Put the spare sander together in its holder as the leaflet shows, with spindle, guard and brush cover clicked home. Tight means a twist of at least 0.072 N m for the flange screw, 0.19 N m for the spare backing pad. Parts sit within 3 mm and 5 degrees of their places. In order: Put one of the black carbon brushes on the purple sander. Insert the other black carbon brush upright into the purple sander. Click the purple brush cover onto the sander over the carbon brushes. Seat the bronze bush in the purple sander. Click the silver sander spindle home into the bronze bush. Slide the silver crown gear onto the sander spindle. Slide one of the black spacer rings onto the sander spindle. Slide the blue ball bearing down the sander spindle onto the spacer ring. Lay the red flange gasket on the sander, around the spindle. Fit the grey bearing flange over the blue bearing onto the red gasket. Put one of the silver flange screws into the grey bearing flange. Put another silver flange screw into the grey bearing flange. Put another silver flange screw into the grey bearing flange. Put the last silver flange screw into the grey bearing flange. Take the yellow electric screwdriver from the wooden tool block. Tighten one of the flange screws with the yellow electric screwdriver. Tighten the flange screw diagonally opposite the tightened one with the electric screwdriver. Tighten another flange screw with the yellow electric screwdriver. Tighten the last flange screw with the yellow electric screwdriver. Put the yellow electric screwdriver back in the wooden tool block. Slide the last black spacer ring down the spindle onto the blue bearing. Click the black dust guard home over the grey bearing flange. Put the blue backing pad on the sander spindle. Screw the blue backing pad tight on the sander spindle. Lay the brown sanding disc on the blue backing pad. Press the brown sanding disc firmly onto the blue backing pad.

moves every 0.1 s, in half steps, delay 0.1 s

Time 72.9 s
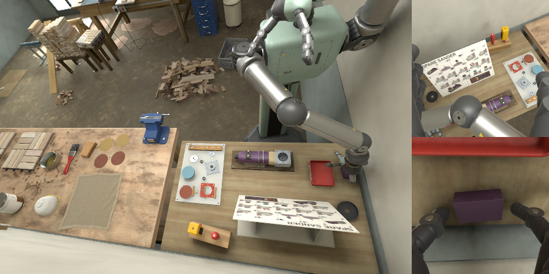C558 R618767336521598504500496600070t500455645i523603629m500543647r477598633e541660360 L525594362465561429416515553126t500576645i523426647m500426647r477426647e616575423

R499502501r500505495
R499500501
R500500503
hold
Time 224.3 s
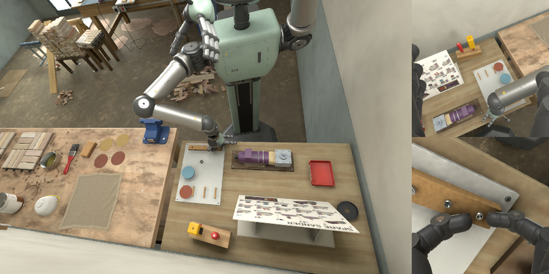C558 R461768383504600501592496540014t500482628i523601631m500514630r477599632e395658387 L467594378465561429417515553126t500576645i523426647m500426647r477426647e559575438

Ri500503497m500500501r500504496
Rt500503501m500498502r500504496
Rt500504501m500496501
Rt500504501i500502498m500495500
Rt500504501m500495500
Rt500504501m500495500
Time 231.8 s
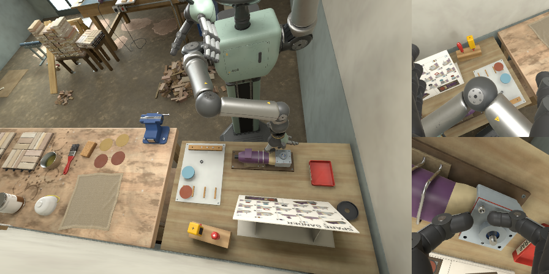C558 R536749366504600496593498538014t500483629i523595636m500515631r477601631e466647371 L467594378465561429416514553126t500576645i523426647m500426647r477426647e559575438

R389474524503530500500e394482495
R380478527503536500500i500504497e388480503
R380482529503540500500i500504496e389468513
R383486530503542500500e394470522
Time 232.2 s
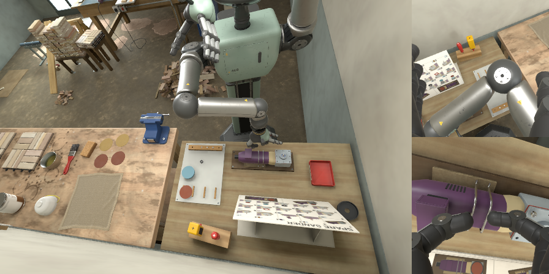C558 R514743371504600496598497517014t500483629i523599632m500515631r477601630e444643370 L467594378465561429417514553126t500576645i523426647m500426647r477426647e559575438

R381486528503546500500e387482528
R383492530503546500500e385498535
R381498528503544500500e381504545
R383506527503542500500
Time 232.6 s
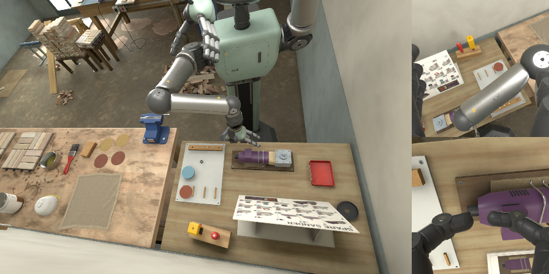C558 R488741377503600497599496484014t500483629i523602629m500515631r477601630e419639376 L467594378465561429417515553126t500576645i523426647m500426647r477426647e559575438

R383516527503542500500
R391532527501538501500
R406550525501532501500
R430558519501526501500
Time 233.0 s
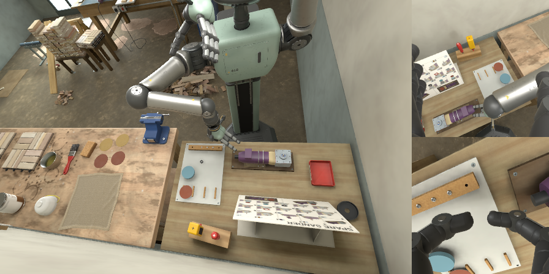C558 R462745382503600497589496454014t500483629i523602629m500515631r477601630e393644390 L466594378465561429417515553126t500576645i523426647m500426647r477426647e559575438

R461556511500518500500
R486546505500510500500
R496532501500506500500
R500516503
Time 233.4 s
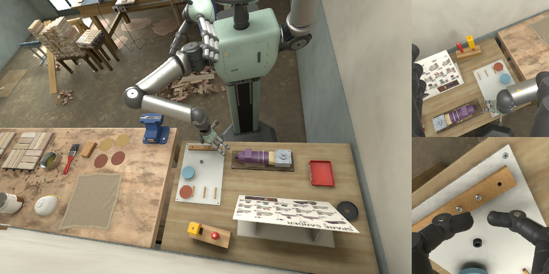C558 R452757384503600498581496442014t500483629i523602629m500515631r477601630e385653397 L466594378465561429417515553126t500576645i523426647m500426647r477426647e559575438

hold
hold
R501498501
hold
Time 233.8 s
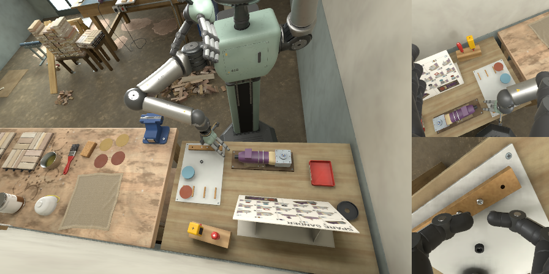C558 R451759384503600498580496441014t500483629i523602629m500515631r477601630e385655397 L467594378465561429417515553126t500576645i523426647m500426647r477426647e559575438

R503504500
R503516500
R503526500501500501500
R503532500
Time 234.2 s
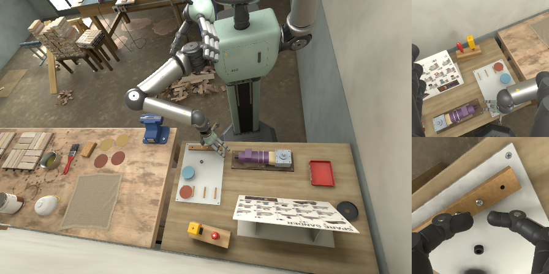C558 R451761384503600498580496441014t500483629i523602629m500515631r477601630e385656396 L467594378465561429417515553126t500576645i523426647m500426647r477426647e559575438

R503528500499502501500
R503522503
R501512501
hold
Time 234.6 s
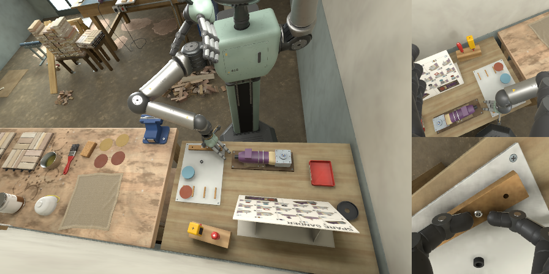C558 R452767384502600498580497440014t500483629i523602629m500515631r477601630e387659394 L467594378465561429416515553126t500576645i523426647m500426647r477426647e559575438

hold
hold
hold
R501502504500498500500t500503501m500496500r500501499
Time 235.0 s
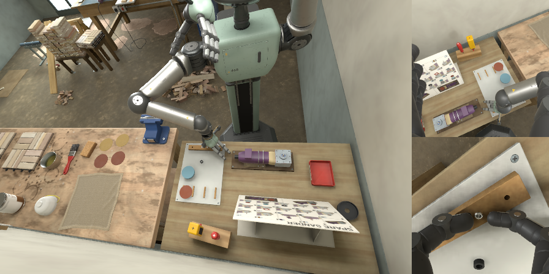C558 R452768384502600498580497440014t500484628i523602629m500515631r477601630e387660394 L467594378465561429417515553126t500576645i523426647m500426647r477426647e559575438

Rt500504501m500495500
hold
R501502501501500499500t500503501m500495500
Rt500503500m500495500
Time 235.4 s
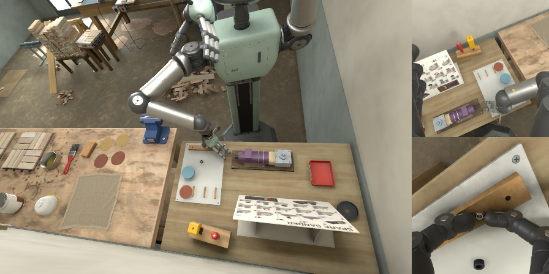C558 R451768384502600498580497441007t500487628i523602629m500511630r477601631e387660394 L467594378465561429417515553126t500576645i523426647m500426647r477426647e559575438

Rm500498500
Rt500499500m500498499
Rt500501499i500497503m500496497r500499500
Ri500495504r500497502
Rt500502499i500494505m500495498r500496503
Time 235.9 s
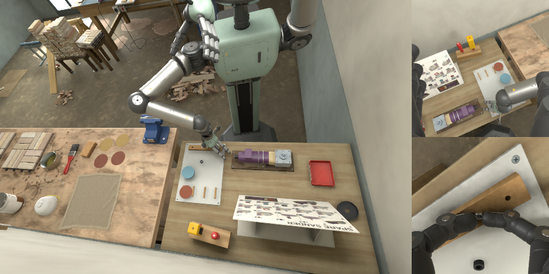C558 R451768384503600499580497441004t500487628i523602629m500509630r477600631e386660395 L467594378465561429417515553126t500576645i523426647m500426647r477426647e559575438

Ri500494505
Ri500494504r500501500
R503496503i500493505
R503476503
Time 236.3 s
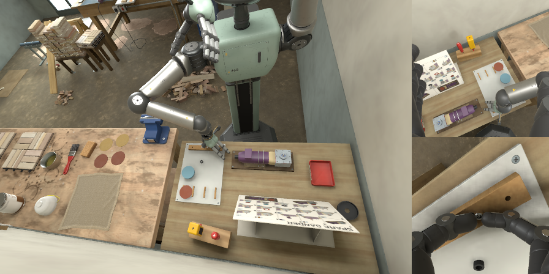C558 R451768384503600499580497441004t500487628i523595635m500509630r477593637e386660395 L467594378465561429417515553126t500576645i523426647m500426647r477426647e559575438

R506448500t500503499i500496503r500499500
R521420494t500504499i500496502m500495498r500496502e506450495
R544404486i500495503m500494497r500494504
R572410474499500501500t500505498i500494503m500493496r500493504
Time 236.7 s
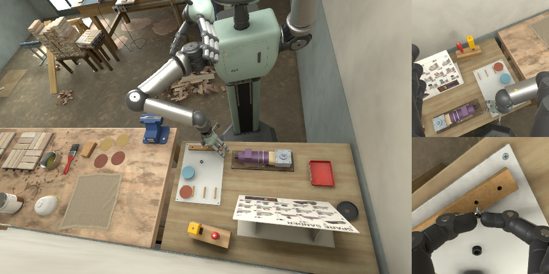C558 R453758383503600498580496441003t500487628i523589639m500508630r477593637e386654395 L466594378465561429417515553126t500576645i523426647m500426647r477426647e559575438

R592430467i500494503m500492495r500493504
R606448459t500506497i500494503m500492496r500493504
R611462457i500495503r500493504e610456442
R613472458e618452451
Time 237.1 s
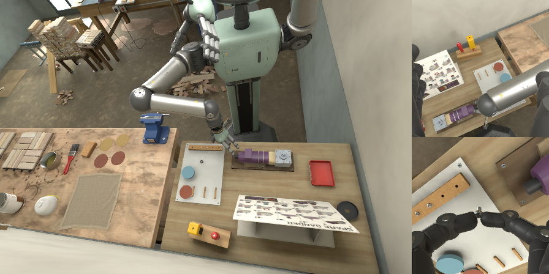C558 R471742376502600498580497441003t500488629i523582643m500508630r477585641e402644383 L467594378465561429416515553126t500576645i523426647m500426647r477426647e559575438

R613478458i500497502r500495503e613468460
R615484459e609486467
R616488458
R606494462
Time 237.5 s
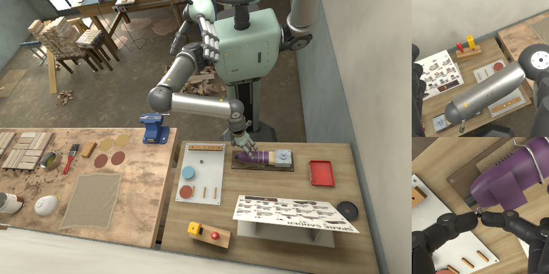C558 R493738368502600498580497441003t500488629i523579645m500508631r477580644e428636374 L467594378465561429416515553126t500576645i523426647m500426647r477426647e559575438

R598498464
R572504474
R547504483
R523502492
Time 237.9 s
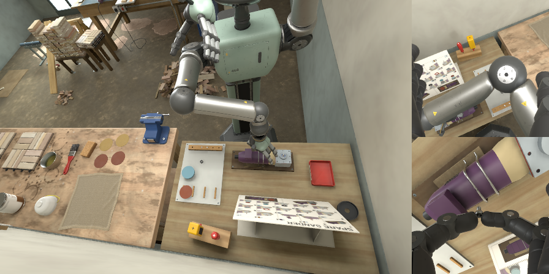C558 R517737359502600499580498441002t500488629i523578645m500508631r477578645e447638371 L467594378465561429416515553126t500576645i523426647m500426647r477426647e559575438

R507500499
hold
hold
R500498503 B499501500
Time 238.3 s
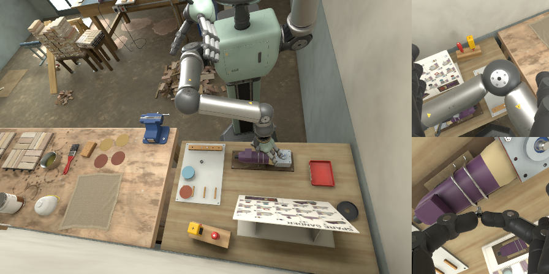C558 R520738357503600498581497441003t500488629i523578645m500508631r477578645e450639371 L467594378465561429417515553126t500576645i523426647m500426647r477426647e559575438

B493507500
B482516500
B472525501
B469527501
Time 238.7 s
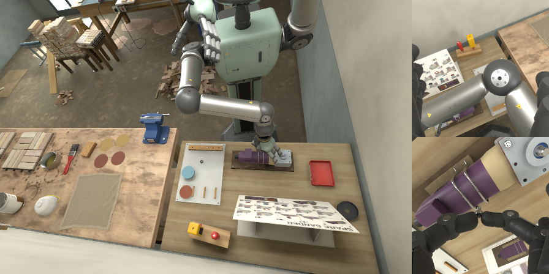C558 R521738360503600499580497441003t500488629i523578645m500508631r477578645e453639374 L468595379466562429417515553126t500576645i523426647m500426647r477426647e562575442

B474523501
B485513500
hold
R485508484501502499500
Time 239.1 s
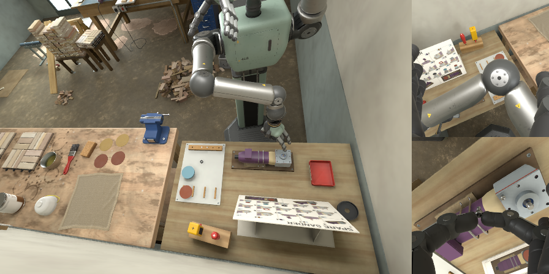C558 R534736375502600497581497441003t500488629i523578645m500508631r477578645e462639386 L482592397465560428416514553126t500576645i523426647m500426647r477426647e571575454

hold
hold
R509492513
hold
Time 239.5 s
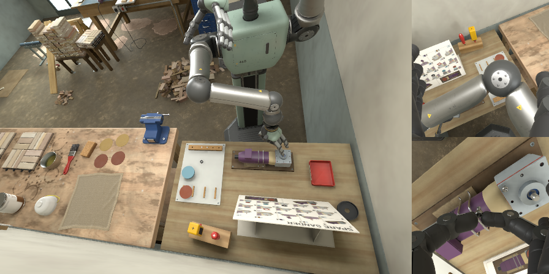C558 R530738371503600498580497440002t500488629i523578645m500508631r477578645e462639385 L477595390466562429416515553126t500576645i523426647m500426647r477426647e570575453

hold
hold
hold
R501500499
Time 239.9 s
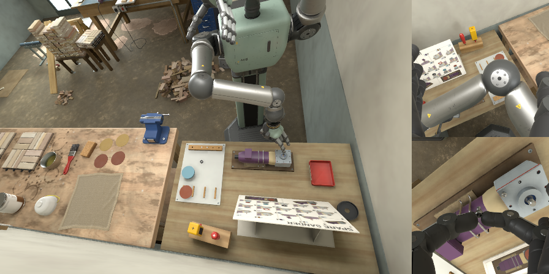C558 R532737373502600497580497441002t500488629i523578645m500508631r477578645e462639386 L479593394465561428416515553126t500576645i523426647m500426647r477426647e570575453

R520496495
R541496489
R566510477 L505496509
R582526468
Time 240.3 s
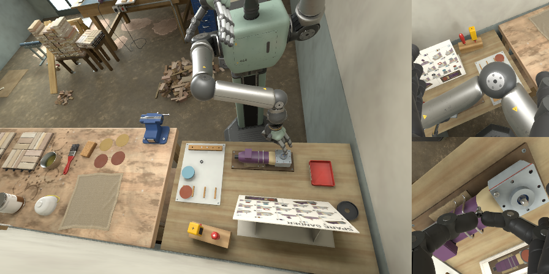C558 R534737371503600498580497440002t500488629i523578645m500508631r477578645e466639386 L478594392465561429416515553126t500576645i523426647m500426647r477426647e570575453

R576536467
R559540475499500499500
R534536487
R516528496
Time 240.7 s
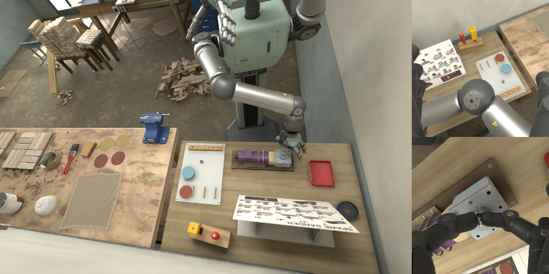C558 R551745364502600498580497440002t500488629i523578645m500508631r477578645e484646387 L479594392465561429416514553126t500576645i523426647m500426647r477426647e570575454

R503514500
hold
R499500501
hold
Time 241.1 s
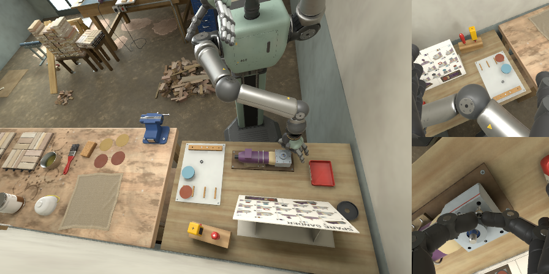C558 R553749363503600498580497440002t500488629i523578645m500508631r477578645e487649388 L479593393465561429416515553126t500576645i523426647m500426647r477426647e570575454

hold
hold
R500500503
R501504501
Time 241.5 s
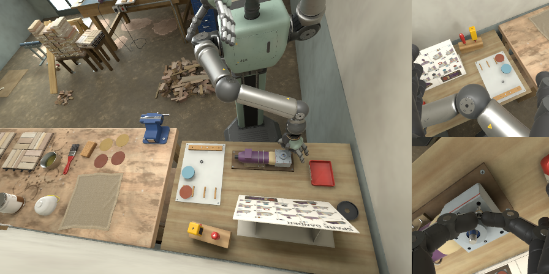C558 R553749363503600498580496440002t500488629i523578645m500508631r477578645e486650388 L479594393465561429416514553126t500576645i523426647m500426647r477426647e570575454

R501508501e511502503
R500508503500500503500
R500506503
R500506503500500500500
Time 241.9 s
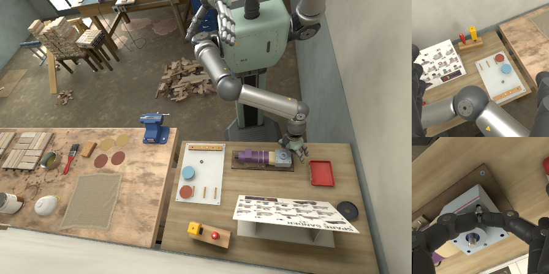C558 R554751363502600498580497440002t500488629i523578645m500508631r477578645e488650388 L479594393465561429416515553126t500576645i523426647m500426647r477426647e570575453

R500504503
R499504501
R499504501
R500506503
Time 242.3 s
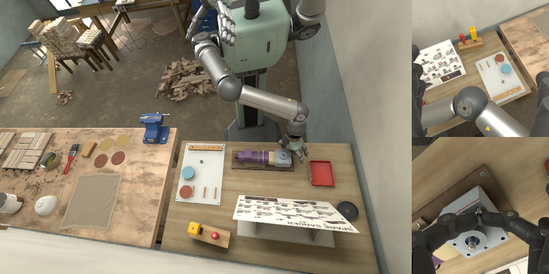C558 R554752363502600498580497440002t500488629i523578645m500508631r477578645e488651388 L479594393465561429416515553126t500576645i523426647m500426647r477426647e570575453

R500506503
hold
R500498503
hold
hold
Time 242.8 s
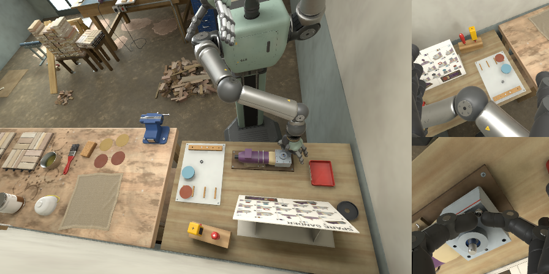C558 R554753363502600498580497440002t500488629i523578645m500508631r477578645e488651388 L479594393465561429416515553126t500576645i523426647m500426647r477426647e570575453

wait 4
R503500503
hold
hold
hold
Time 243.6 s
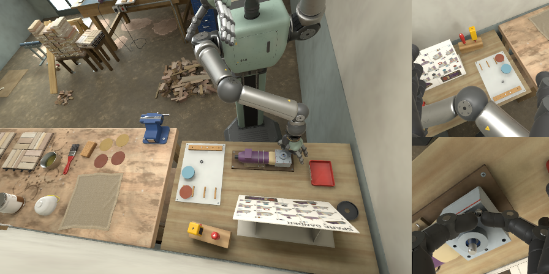C558 R554753363502600498580497440002t500488629i523578645m500508631r477578645e488651388 L479594393465561429416515553126t500576645i523426647m500426647r477426647e570575453

R501502504
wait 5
R503502503
hold
hold
R500498503
hold
hold
hold
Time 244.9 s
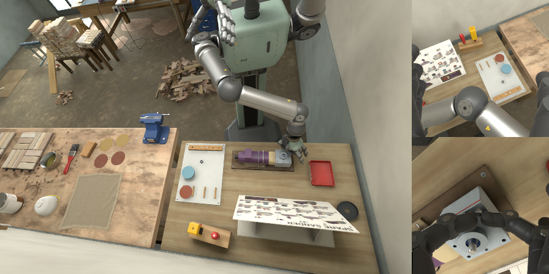C558 R554753363502600498580497440002t500488629i523578645m500508631r477578645e488651388 L479594393465561429416514553126t500576645i523426647m500426647r477426647e570575453

R500498503
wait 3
Rt500504497m500494496
Rt500501499m500498499
Rt500499500m500501500
hold
Rt500498500m500502500
Rt500497500i500507496m500504500r500507496
Rt500495500i500514492m500506500r500514492
Rt500497500i500517490r500514492
Ri500513491r500513491
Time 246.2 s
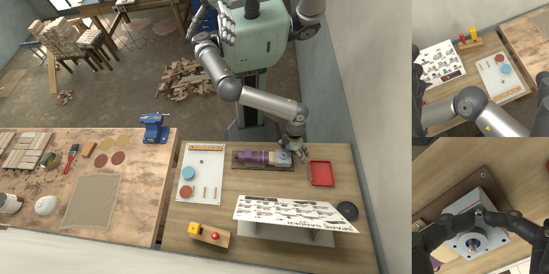C558 R554753363502600498580497440010t500484629i523586641m500513631r477587641e488651388 L479594393465561429416515553126t500576645i523426647m500426647r477426647e570575453

Ri500512491r500512491
R499496501r500510492
R497480506500498500500i500506495
R488466511500496500500i500503497
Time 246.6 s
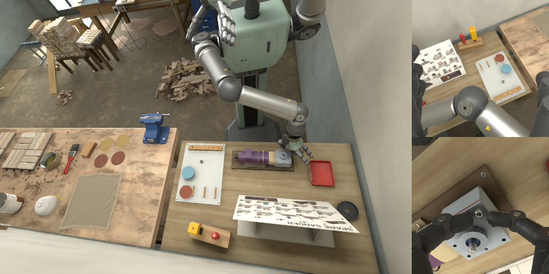C558 R553752363502600498580497441014t500483629i523600631m500515631r477600631e488651388 L479594393465561429416515553126t500576645i523426647m500426647r477426647e570575453

R461464525500492500500
R431468540500486500500r500501499
R406478549501478499500
R392490551501472499500e391474492
